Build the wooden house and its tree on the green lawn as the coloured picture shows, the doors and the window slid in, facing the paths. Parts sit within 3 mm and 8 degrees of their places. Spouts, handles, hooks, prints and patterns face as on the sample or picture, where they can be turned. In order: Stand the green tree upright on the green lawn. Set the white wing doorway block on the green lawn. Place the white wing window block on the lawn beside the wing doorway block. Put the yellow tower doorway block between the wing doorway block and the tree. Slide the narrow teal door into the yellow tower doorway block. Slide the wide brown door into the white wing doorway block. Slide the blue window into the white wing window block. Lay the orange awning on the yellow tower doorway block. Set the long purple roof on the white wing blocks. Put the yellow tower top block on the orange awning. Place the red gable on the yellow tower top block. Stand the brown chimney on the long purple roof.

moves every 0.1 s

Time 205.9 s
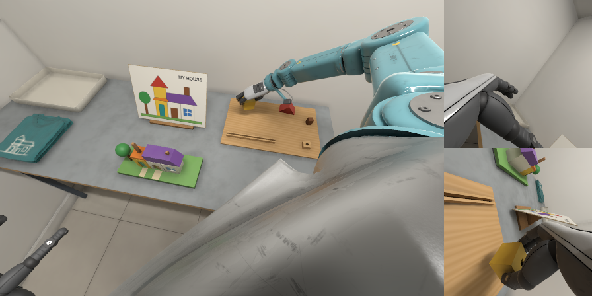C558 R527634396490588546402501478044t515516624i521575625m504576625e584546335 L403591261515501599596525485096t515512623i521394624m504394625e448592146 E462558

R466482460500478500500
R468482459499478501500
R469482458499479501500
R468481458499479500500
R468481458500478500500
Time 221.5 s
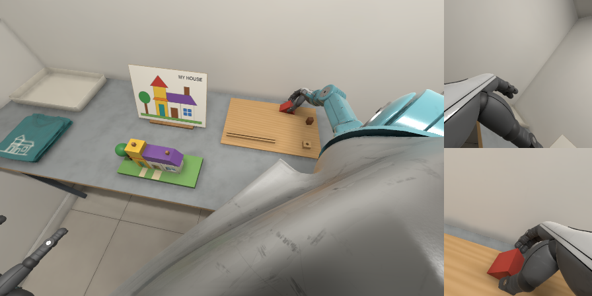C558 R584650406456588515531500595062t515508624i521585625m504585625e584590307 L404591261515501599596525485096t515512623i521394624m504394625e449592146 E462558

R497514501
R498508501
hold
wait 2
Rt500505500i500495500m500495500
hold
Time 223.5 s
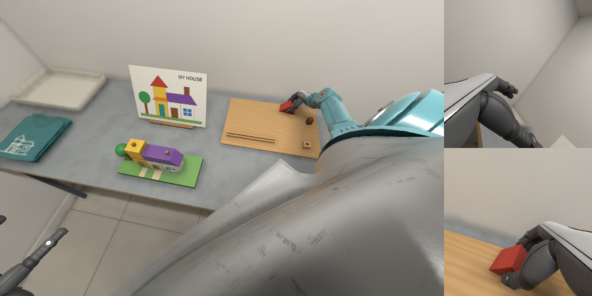C558 R583653406456588515532500595044t515516624i521575625m504575625e582590309 L404591261515501599596525485096t515512623i521394624m504394625e449592146 E462558

R500485500
R498470499
R490460496
R478459492
R466463489500499500500
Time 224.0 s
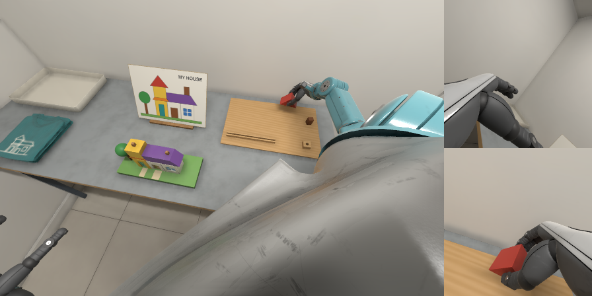C558 R580640405456589515532500595044t515516624i521575625m504575625e587590303 L404591261515501599596525485096t515512623i521394624m504394625e448592146 E462558

R458470486
R453474484
R452476484500499501500
R451478484500498501500
R451479484
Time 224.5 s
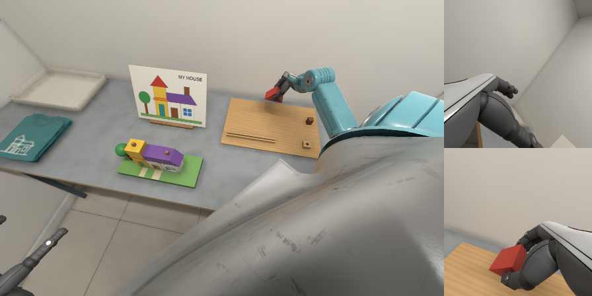C558 R554624397456589514530500595044t515516624i521575625m504575625e585595296 L404591261515501599596525485096t515512623i521394624m504394625e449592146 E462558

R451479483500498500500
R451480482
R452481482
R452481481500498501500
R452482480
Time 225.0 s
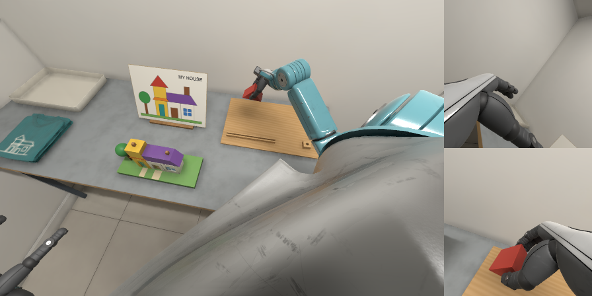C558 R528613387456589514528499596044t515516624i521575625m504575625e576600298 L404591261515501599596525485096t515512623i521394624m504394625e449592146 E462558

R451483478
R452484477500498500500
R453485476
R453486475
R453487474499499500500
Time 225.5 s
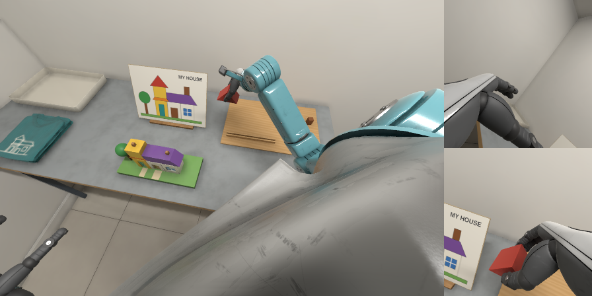C558 R503605375455589513526499596044t515516624i521575625m504575625e561603301 L404591261515501599596525485096t515512623i521394624m504394625e449592146 E462558

R453489473499498500500
R453490473
R452493473500498500500
R452496473
R452499472500498501500e472497502
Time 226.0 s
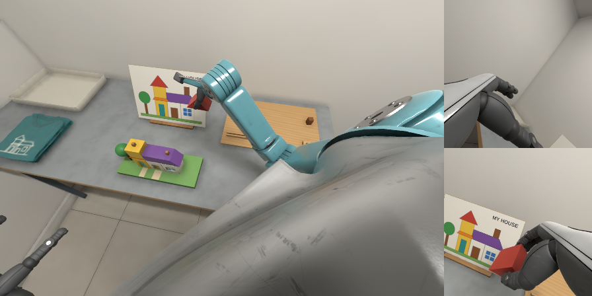C558 R477600360455589512524499597044t515516624i521575625m504575625e542605301 L404591261515501599596525485096t515512623i521394624m504394625e449592146 E462558

R452501472e480492512
R453503473e483488518
R453506474500498500500e477489512
R453509474e470494500
R453511473e466497490
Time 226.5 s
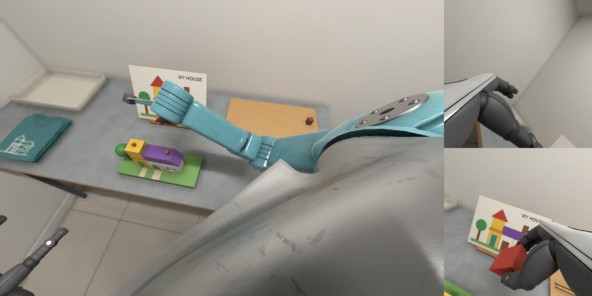C558 R452603346455589511522499598044t515516624i521575625m504575625e529600306 L404591261515501599596525485096t515512623i521394624m504394625e448592146 E462558

R453511473e465496486
R454511473499498500500
R458510475e470492488
R463510479500499501500e476489497
R473512485e485489504
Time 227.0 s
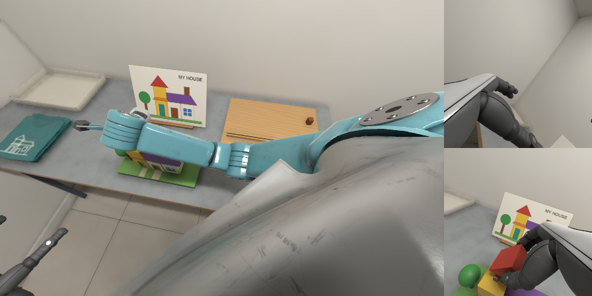C558 R428609333455589510520499598044t515516624i521575625m504575625e512596300 L404591261515501599596525485096t515512623i521394624m504394625e449592146 E462558

R483512491e492492506
R493507496e497496505
R498503498
R500500500
hold
hold
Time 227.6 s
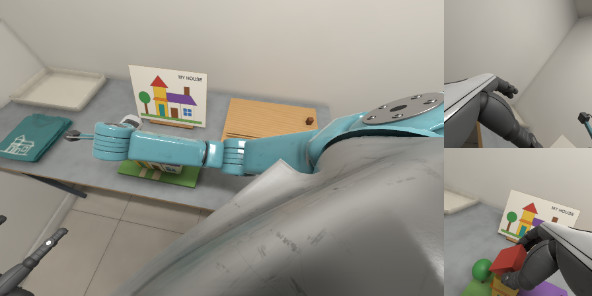C558 R424612330454588510520499598044t515516624i521575625m504575625e510594302 L404591261515501599596525485096t515512623i521394624m504394625e448592146 E462558

R500502501500500499500
R500504502e500497505
R500505501e500497506
R500506501e501498505
R500506500e501499503
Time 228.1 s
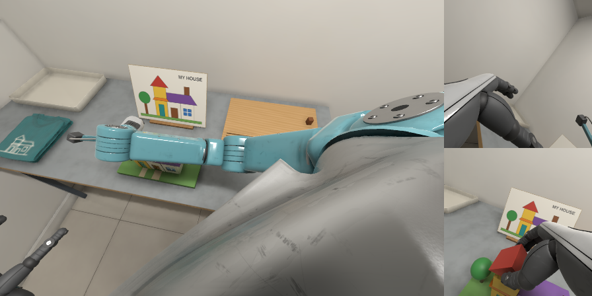C558 R424615331455589510520499598044t515516624i521575625m504575625e510594304 L404591261515501599596525485096t515512623i521394624m504394625e448592146 E462558

R500504500i500485497m500492498e501499502
Re500499501
R500501500
hold
hold
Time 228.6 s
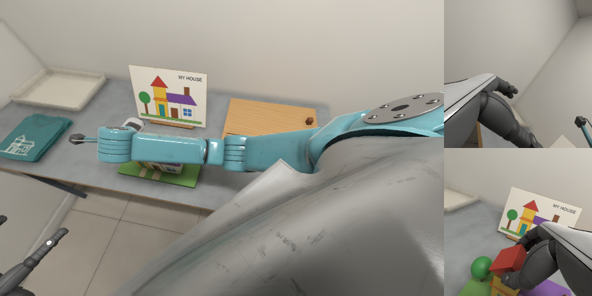C558 R424616331455589510520499598044t515516624i521575625m504575625e511594304 L404591261515501599596525485096t515512623i521394624m504394625e448592146 E462558

R500505500
R500509500
R500507500
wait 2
Rt501513498i500492499m500496499
Rt499500500i500499500m500499500
Rt500499500i500501500m500501500
Rt500499500i500502500m500502500
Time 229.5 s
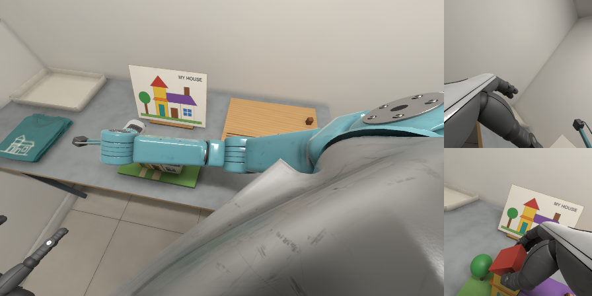C558 R424618331455589510520499598048t515513624i521576626m504577625e511594304 L403591261515501599596525485096t515512623i521394624m504394625e448592146 E462558

hold
hold
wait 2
R504489501t500499500
R511478503
R527482509
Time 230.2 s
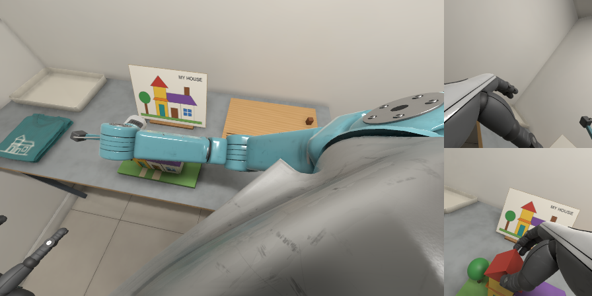C558 R427613331455589510520499598052t515511624i521578626m504578625e512594305 L404591261515500599596525485096t515512623i521394624m504394625e448592146 E462558

R543493514t500501500e535509515
R552500517500503499500t500503500i500501500e543510515
R552502516499505500500t500503500e543509510
R551504515500508501500e542508505
R552506515500511501500e541507501
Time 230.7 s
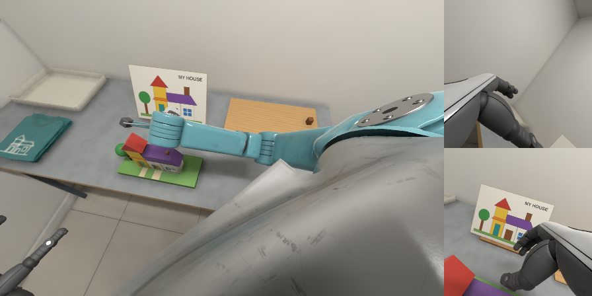C558 R451612339455588512526500596049t516514624i521578626m504578625e534599311 L404591261515501599596525485096t515512623i521394624m504394625e448592146 E462558

R552508515500513500500e539506498
R551510515501514500500e538504496
R550512515501514501500e539502495
R550513515501514501500e539501494
R550515515501514501500e538499492
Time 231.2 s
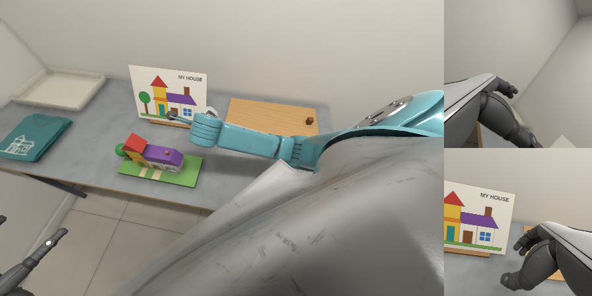C558 R479618347458587524549500587048t516515624i521578626m504578625e555600308 L404591261515501599596525485096t515512623i521394624m504394625e448592146 E462558

R549516514501514501500e537497491
R549516514500514501500e536495491
R549516514500514501500e534493490
R549516514501514500500e533491490
R549516514501514500500e531490490
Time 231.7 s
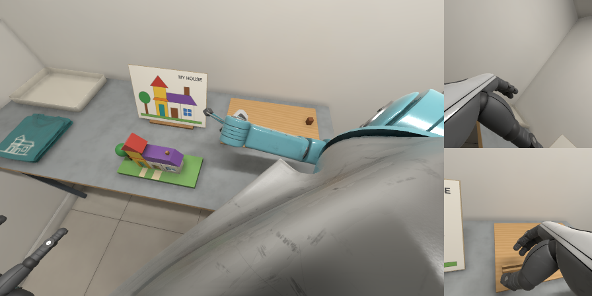C558 R508627356465586536571500570048t516515624i521578626m504578625e575597303 L404591261515501599596525485096t515512623i521394624m504394625e448592146 E462558

R549516515501514501500e529490490
R550515515501515501500e527489490
R550514514502514500500e524489491
R549513513502514500500e522488491
R550513513501514500500e520488491
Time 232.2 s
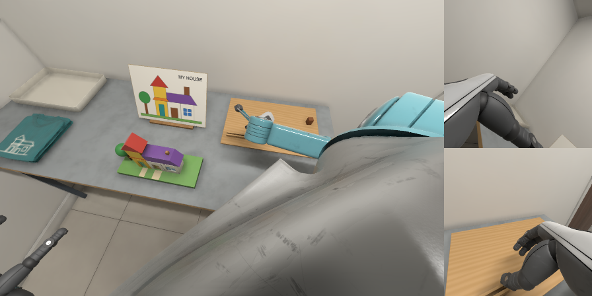C558 R535635364474585546587500549048t516515624i521578626m504578625e589591298 L404591261515501599596525485096t515512623i521394624m504394625e448592146 E462558

R551511514501514500500e518488492
R551510513501514500500e516490492
R550509513501514500500e514490493
R550508513501514500500e512491494
R551507513502514500500e510492495
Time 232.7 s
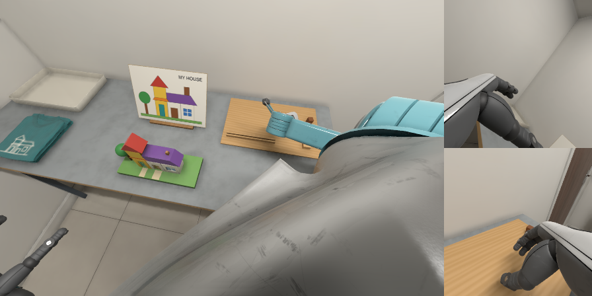C558 R563640371486584553597500526048t516515624i521578626m504578625e598585294 L404591261515501599596525485096t515512623i521394624m504394625e448591146 E462558

R551507513502514500500e509493495
R551506513501514500500e507494497
R552506513501513500500e506494498
R551505512501510500500e507493498
R547505511501507500500e507492499
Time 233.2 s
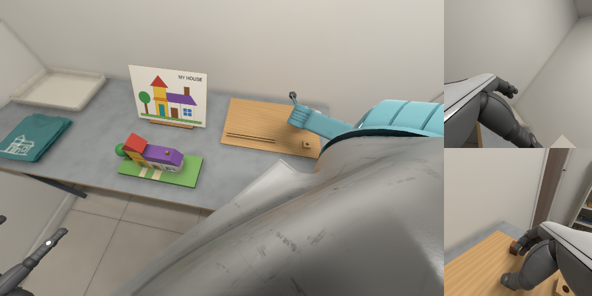C558 R590643378498582557600500504048t516515624i521578626m504578625e602581292 L404591261515501599596525485096t515512623i521394624m504394625e448591146 E462558

R541504510501504499500e506492500
R533503509e505493501
R524503506
R513502503
hold
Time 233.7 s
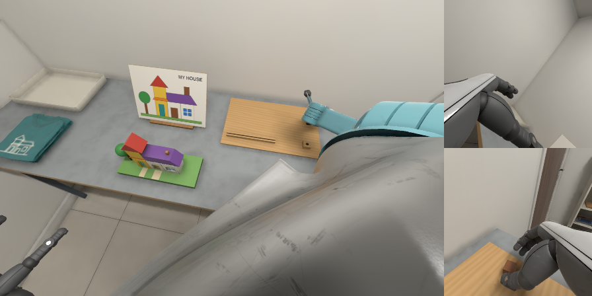C558 R604644381499582557600500502048t516515624i521578626m504578625e605578292 L404591261515501599596525485096t515512623i521394624m504394625e448592146 E462558

hold
hold
hold
R500509502500501501500t499503500i500497500m500497500
R501517504t499505500i500495500m500495500
R501519505500501500500i500495500m500495500
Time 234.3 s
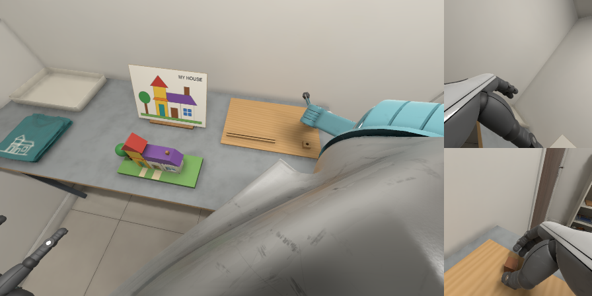C558 R604649382499582557600500501042t515518624i521575626m504574625e603580293 L404591261515501599596525485096t515512623i521394624m504394625e449592146 E462558

R500515505t500504500i500495500m500496500
R500509503t501500500i500499500m500499500
Rt501506499i500496499m500498499
Rt500501500i500499500m500499500
Rt500503500i500497500m500499500
Rt499500500i500499500m500499500
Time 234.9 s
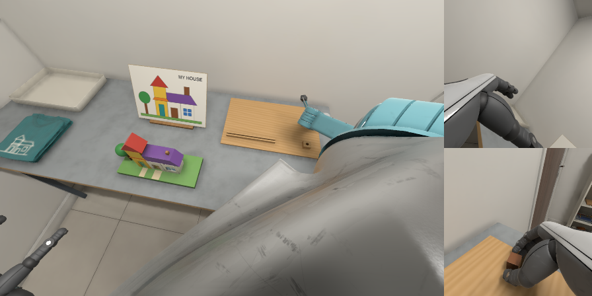C558 R604652384500582557600500500033t515522624i521570625m504571625e600583294 L404591261515501599596525485096t515512623i521394624m504394625e449592146 E462558

Rt500504500i500495500m500495500
Rt500504500i500495500
Rt500504500m500496500
Rt500504500i500495500m500495500
Rt500504500i500495500m500495500
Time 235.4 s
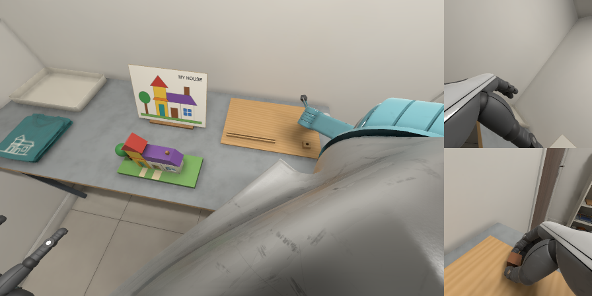C558 R604652384500582557600500500022t515527624i521563625m504564625e600583294 L404591261515501599596525485096t515512623i521394624m504394625e449592146 E462558

Ri500495500m500495500
Rt500499500i500499500m500495500
Rt500505499i500497499m500499500
Rt501514496i499492497m500497498
Rt502523493i499487495m500495497
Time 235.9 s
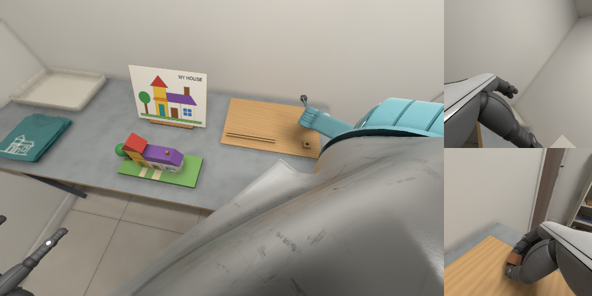C558 R604652384500582557600500500017t515529624i521561625m504562625e600583294 L404591261515501599596525485096t515512623i521394624m504394625e449592146 E462558

Rt502524492i499486495m500493497
Ri499485494
hold
Rm501493497
hold
hold
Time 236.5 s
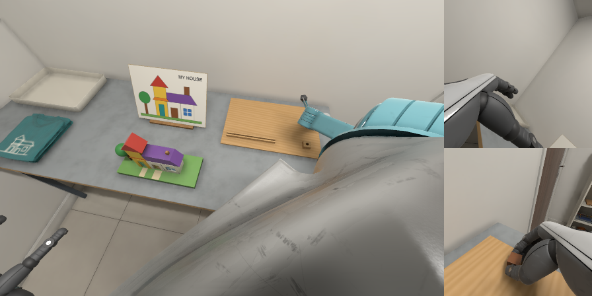C558 R604652384500582557600500500016t515530624i520561625m504561625e600583294 L404591261515501599596525485096t515512623i521394624m504394625e449592146 E462558

R492491496e505495499
R482483492e507493497
R470482486500497500500e506496493
R460485482500494500500e501505486
R455487479500490500500e498510482
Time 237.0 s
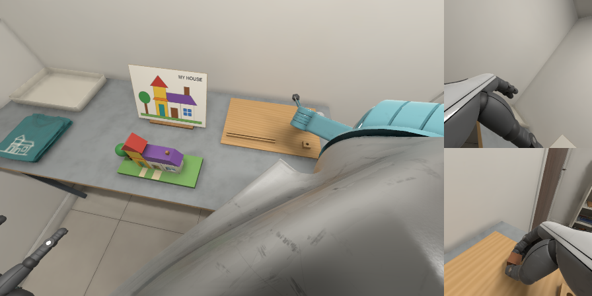C558 R592645378497582557600500505016t515530624i520561625m504561625e602582291 L404591261515501599596525485096t515512623i521394624m504394625e449592146 E462558

R454487479500488500500e499507484
R453488479500486500500e502501490
R453489479499485500500e502499495
R453489479499485501500e500500497
R453489480500486501500e498502499
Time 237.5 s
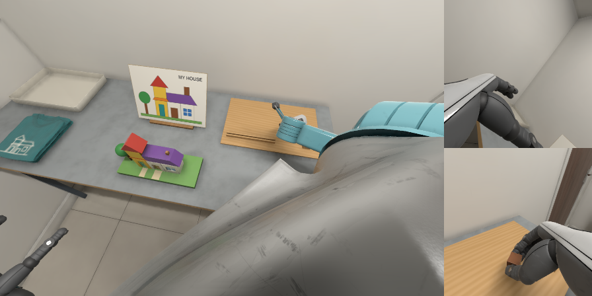C558 R564638366482582554595500532016t515530624i520561625m504561625e602584286 L404591261515501599596525485096t515512623i521394624m504394625e448592146 E462558

R452489481500486500500e496504502
R452489481500485500500e494506505
R452489482500485500500e492508505
R452489482500485501500e489509506
R452490483500486501500e486511507
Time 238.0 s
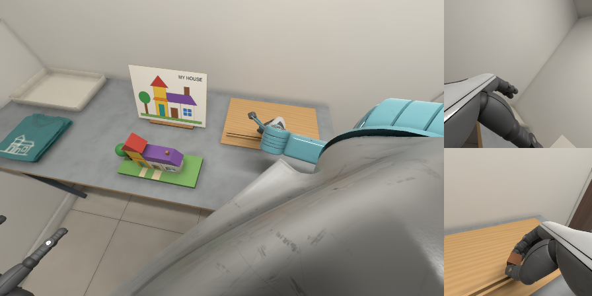C558 R538632355468582548583500556016t515530624i520561625m504561625e598588288 L404591261515501599596525485096t515512623i521394624m504394625e448592146 E462558

R452491483500486500500e483513508
R451490483500485500500e480514508
R451490483500485500500e478515507
R451490483500485501500e476515507
R451490483500485501500e474515507
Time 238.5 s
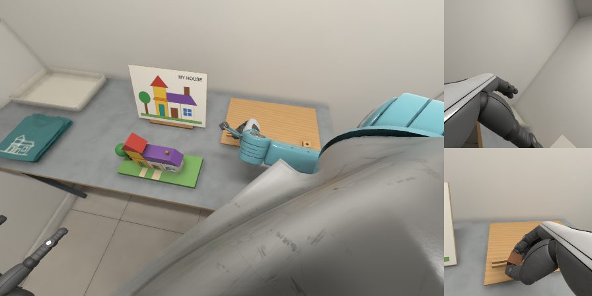C558 R511627346457582538566500576016t515530624i520561625m504561625e587596292 L404591261515501599596525485096t515512623i521394624m504394625e448592146 E462558

R451490483499485500500e472514507
R451489483500486500500e469514507
R452489482500486501500e468512507
R452490482500485501500e468511507
R451490483500485500500e466509507
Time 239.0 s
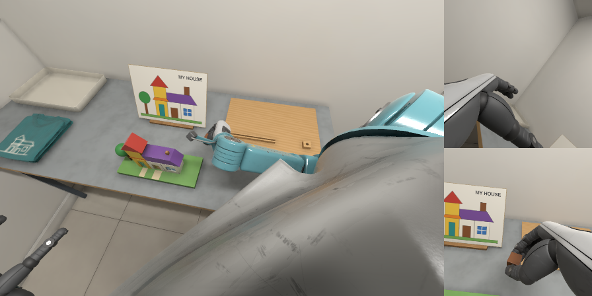C558 R484621336449582525543499590016t515530624i520561625m504561625e570603295 L404591261515501599596525485096t515512623i521394624m504394625e448592146 E462558

R451490483500486500500e464508506
R451490482499487500500e462506505
R452490482499488501500e461505504
R456491483500491501500e461504501
R462493485500495500500e463503498
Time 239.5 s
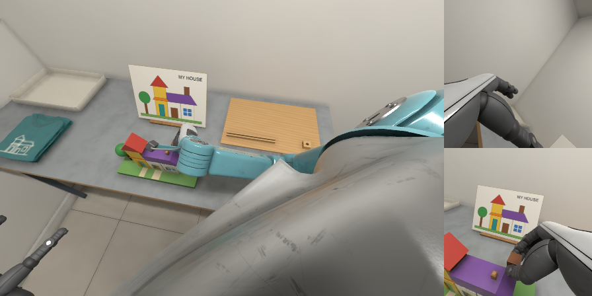C558 R459616327445582514524500597016t515530624i520561625m504561625e549606298 L404591261515501599596525485096t515512623i521394624m504394625e449592146 E462558

R471497489500498500500e472501496
R480501493
R491502496
hold
R500500500
hold
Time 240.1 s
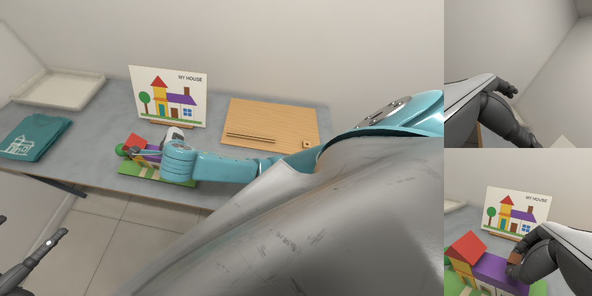C558 R452616324445582514523500597016t515530624i520561625m504561625e540607296 L404591261515501599596525485096t515512623i521394624m504394625e448592146 E462558

hold
R500502501
R500504503501499500500
R500505503501499499500
R500506502501500499500
R500506500
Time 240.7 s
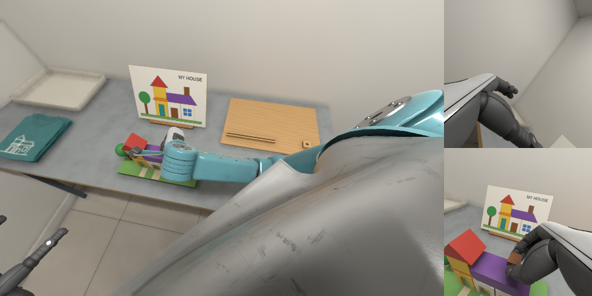C558 R452618325445582514523498597016t515530624i520561625m504561625e541607296 L404591261515501599596525485096t515512623i521394624m504394625e448592146 E462558

R500506500
R501504500
hold
hold
R500505500
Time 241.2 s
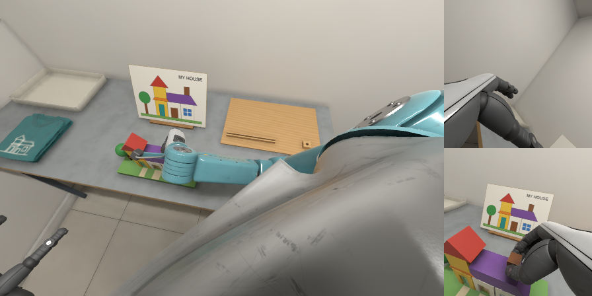C558 R452620325445582514523498597016t515530624i520561625m504561625e541607296 L404591261515501599596525485096t515512623i521394624m504394625e448592146 E462558

R500510500
hold
R500502500
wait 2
Rt501512497i500493498m500496499
Rt499500500i500499500m500499500
Rt500499500i500501500m500501500
Rt500499500i500501500m500502500
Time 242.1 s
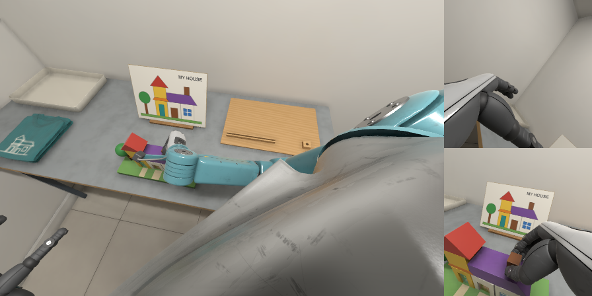C558 R452622325445582514523498597019t515528624i521562625m504562625e542607295 L404591261515501599596525485096t515512623i521394624m504394625e448592146 E462558

Rt500499500i500502500m500503500
Rt500498500i500503500m500503500
hold
Ri500503500m500502500
Rm500502500
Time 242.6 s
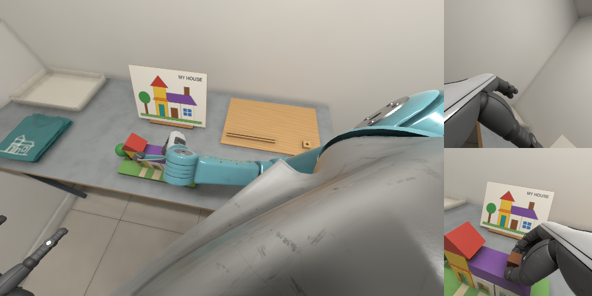C558 R452623325445582514523498597026t515526624i521566625m504566625e542607295 L404591261515501599596525485096t515512623i521394624m504394625e448592146 E462558

hold
Ri500501500
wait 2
R501487502t500495500i500506500m500506500
R503473506t500493500i500508500m500508500e493496511
R507466517t500493500m500507500e495493518
